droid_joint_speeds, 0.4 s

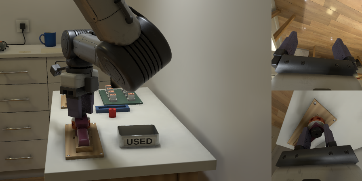R joints -8 34 -2 103 34 -91 149, 353 -410 59, 0 1 -100, 64 -77 0, 36. L joints 36 -3 -51 92 28 -115 59, 444 -68 213, 0 0 -100, 0 100 0, 94. Torso joints 583. Camera -576 -236 344, 92 -32 -24, -33 -94 1

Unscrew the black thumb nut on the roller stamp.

[0.00, -0.08, 0.07, 0.01, -0.07, -0.05, 0.24, 0.81, 0.00, 0.00, 0.00, 0.00, 0.00, 0.00, 0.00, 0.00, -0.001]
